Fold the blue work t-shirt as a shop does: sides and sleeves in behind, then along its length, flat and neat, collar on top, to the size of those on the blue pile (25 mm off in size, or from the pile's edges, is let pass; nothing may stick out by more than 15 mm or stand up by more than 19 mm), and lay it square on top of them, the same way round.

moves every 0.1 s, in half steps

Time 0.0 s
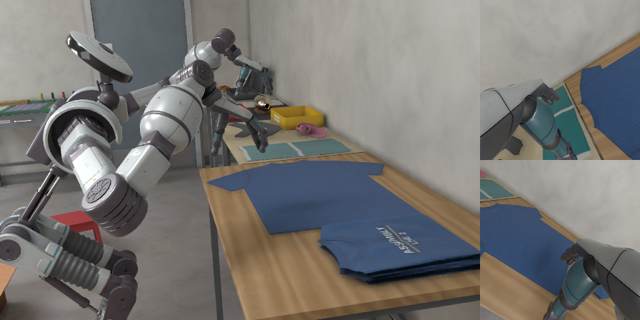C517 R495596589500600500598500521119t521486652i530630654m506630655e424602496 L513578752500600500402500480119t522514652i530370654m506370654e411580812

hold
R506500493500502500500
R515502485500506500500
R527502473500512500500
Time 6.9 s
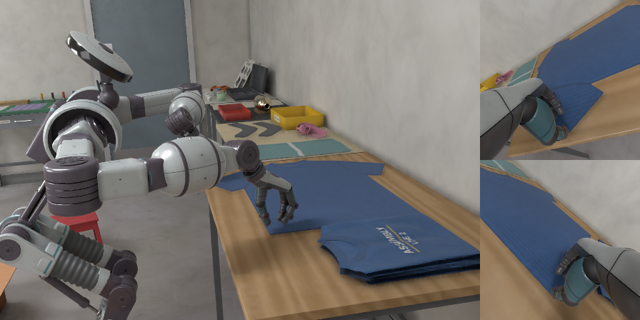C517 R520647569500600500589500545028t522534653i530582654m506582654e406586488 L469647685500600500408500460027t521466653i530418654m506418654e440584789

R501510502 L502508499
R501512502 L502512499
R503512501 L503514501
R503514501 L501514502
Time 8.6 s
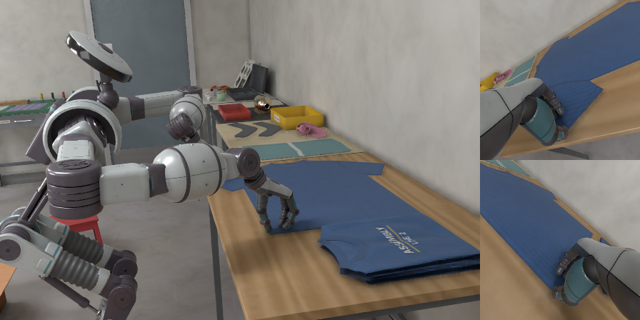C517 R521652569501600500589499545028t522534653i530582654m506582654e407588488 L470651686501600500409500460028t521466653i530418655m505418655e439588789

hold
Ri501501501 Lm500499500
Rm500500501 Li500498500
Rt500502500i500500501m500499500 Lt500498500i500502500m501502500
R503508501t500504500i500496500m500496500 L503506501t500495500i500505500m501505500
R503508503i500494500m500495500 L504506500
R503508503t500504500i500494500 L504506500t500495500i500506500m500505500e500496500
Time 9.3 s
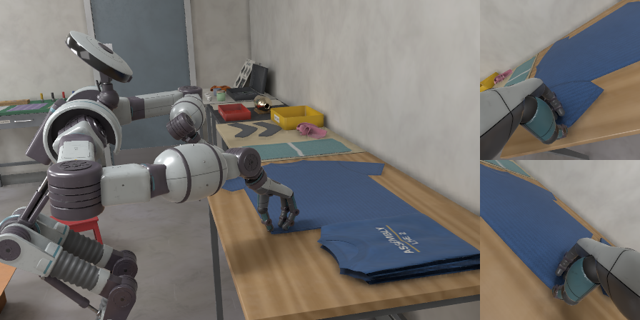C517 R522652570501600500589499545021t522537653i530578655m506578654e407589488 L470651686501600500409501460020t522462653i530422655m506422655e439588790

R503508501t500503500i500494500m500495500 L504506500t500495500i500506500m500505500
R503508501t500503500i500494500m500495500 L504506500i500506500m500505500
R504508500t499503500i500494500m500495500 L504506500t500495500i500506500m500505500
R504508500t499504500i500494500m500495500 L503508501t500495500i500506500m500505500
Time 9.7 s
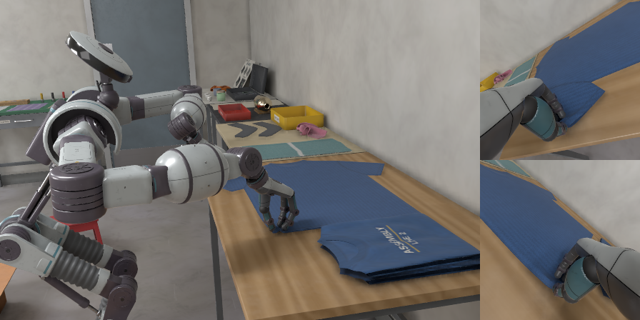C517 R522652570501600501589499545012t522540653i530571655m506573655e408590489 L471651686501600500409500460009t522457653i530429655m506428655e439587790

R503508501i500493499m500495500 L503506501t500495500i500506500m500505500
R503508503t500504500i500493499m500495500 L503506501t500495500i500502500m500505500
R505508502t500504500i500493499m500495500 L504508500t500495500m500506500
Rt500504500i500495500m500495500 Lt500494500m500506500
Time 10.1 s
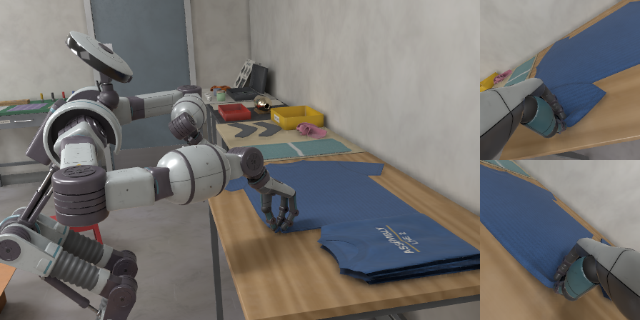C517 R523652571501600500589499545001t521544653i530564655m506567655e409592489 L472651687500600500408500460000t522453654i530433655m506433655e439587790

Rt500505500i500495500m500495500 Lt500494500i500498500m500506500
Rt500505500m500495500 Lt500492499m500505499
Rt500506499m500495499 Lt500490496i500506498m500503498
Rt501509497i500494498m500497498 Lt502477491i499516495m500507496
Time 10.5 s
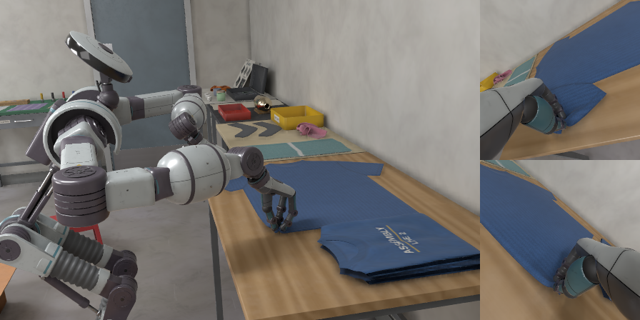C517 R523652571501600500589499545000t521545654i530561655m506564655e409592489 L472651687500600500408500460000t522450654i530432655m506436655e439587790

Rt502523492i499486494m501493496 Lt504465483i499524490m501512493
Rt504535485i498478490m501489494 Lt504462482i499525489
Rt505538482i498476488m501487493 Lt505462482m501511494
Rt505536483
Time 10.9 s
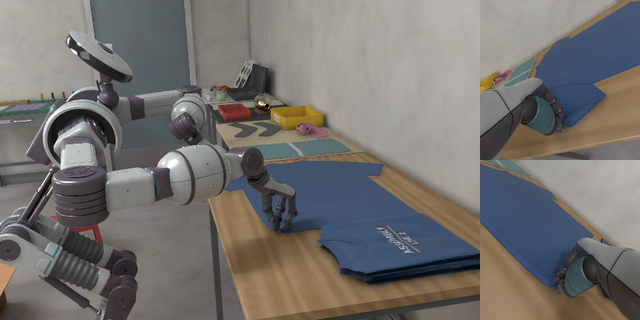C517 R523652571500600500589500545000t520548653i530556653m506563654e409593489 L472651686500600500408500460000t520450654i527433655m505437654e439587790

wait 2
Lm502511494
hold
L501504502
R501502497 L501498502
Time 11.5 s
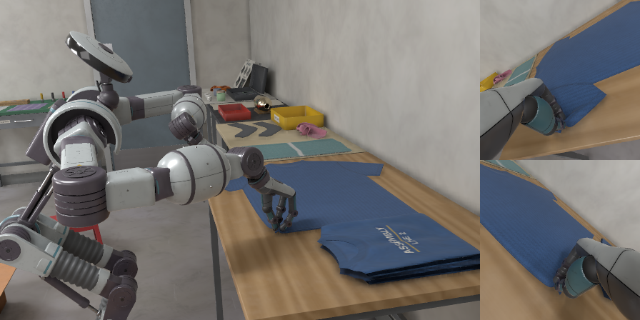C517 R523652571500600500589500545000t519548653i530557653m505563654e409593489 L472651687500600500408500460000t520450654i528433655m506437654e439587790

R502498499 L503488501
R502492499500502500500 L506474499500502500500
R502486499 L509464500e496472506
R502482499500504500500 L512460501500502500500
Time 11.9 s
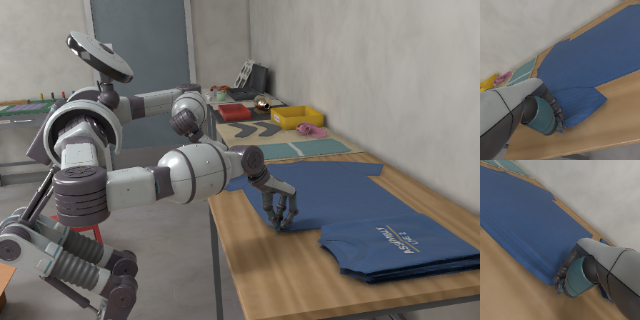C517 R523650571500600500590500544000t519548653i530557653m505563654e409592489 L473647687500600500408500461000t520450654i528433655m506437654e438584791

R504482500 L514458502500504500500
R507480501500504500500 L521458502500504500500
R509482500500506500500 L523460503500504500500
R509484500500506500500 L523464503e493476505
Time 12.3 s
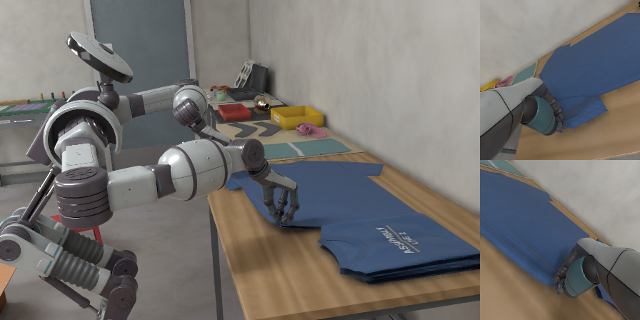C517 R525646571500600500591500541000t519548653i530557653m505563654e410594490 L477638687500600500407500463000t520450654i528433655m506437654e437579792

R510488502500504500500 L521470504500502500500e493478505
R507490501 L517478503500502500500e495482502
R506494499498502501500 L512486503e496492502
L507492501
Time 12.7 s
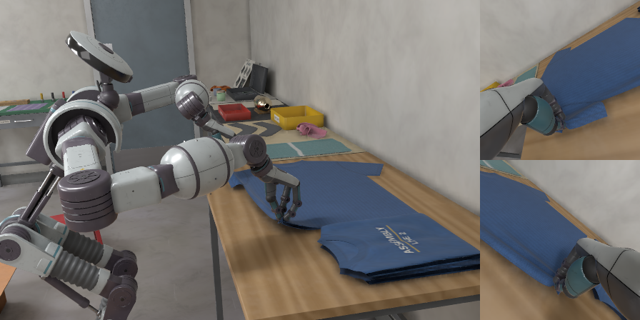C517 R526644571500600500592500539000t519548653i530557653m505563654e412596490 L481632688500600500407500464000t520450654i528433655m506437654e436575792

hold
hold
hold
hold
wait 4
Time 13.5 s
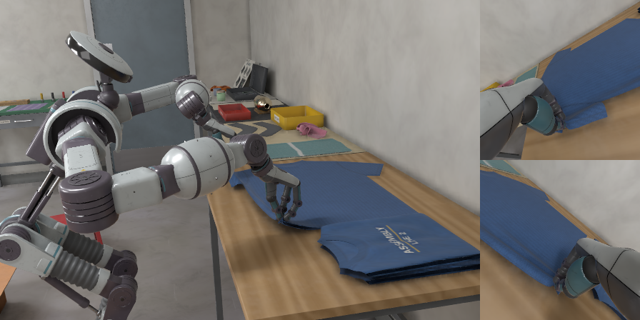C517 R526644571500600500592500539000t519548653i530557653m505563654e412596490 L481632688500600500407500464000t520450654i528433655m506437654e436575792

R505496502500502500500 L505494502500502500500
R512490501500504500500 L514486502
R517486503500508500500 L524476505500502500500
R521482504500510500500 L530472504500504500500
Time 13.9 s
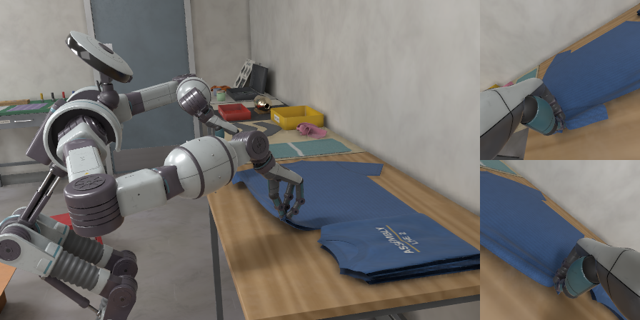C517 R529642572500600500594500535000t519548653i530557653m505563654e414599492 L485628689500600500406500466000t520450654i528433655m506437654e435574793

R524482505500510500500 L537468505500506500500
R525486502498510501500 L541468508500506500500
R526490504497510503500 L545470508500504500500e496484502
R524492505498510505500 L545474508500504500500e497482499
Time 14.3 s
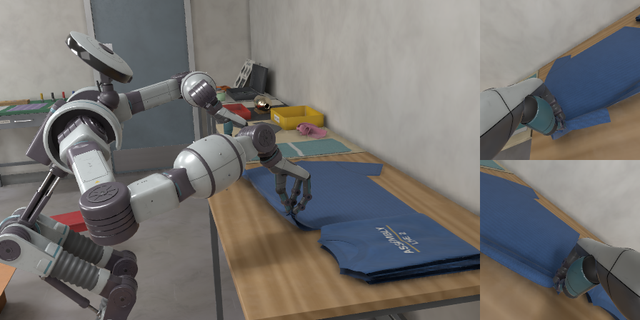C517 R534639573498600500596502528000t519548653i530557653m505563654e421606495 L494622690500600500405500469000t520450654i528433655m506437654e434571793

R521494504499510507500 L547478508498506501500
R521494502499510507500 L547480508498508501500
R519498504497510508500 L550486509499508503500
R519498504496510506500 L552486510498508505500
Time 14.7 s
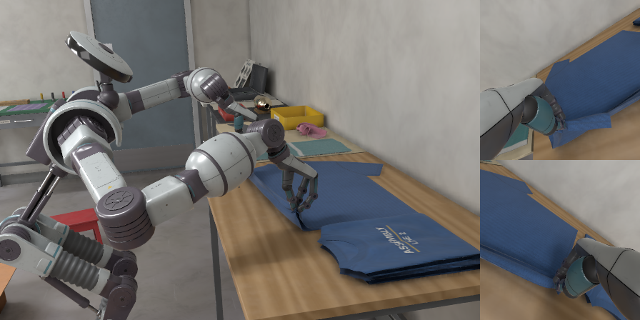C517 R538638573492600499598508520000t519548653i530557653m505563654e429612500 L504618692497600500403497475000t520450654i528433655m506437654e435570793

R521500504496510506500 L554488509497508508500e506496493
R521500502497508508500 L554488509499508507500e508496492
R519500503498508510500 L555490506498508505500e510496489
R519502503498508510500 L556494508498508505500
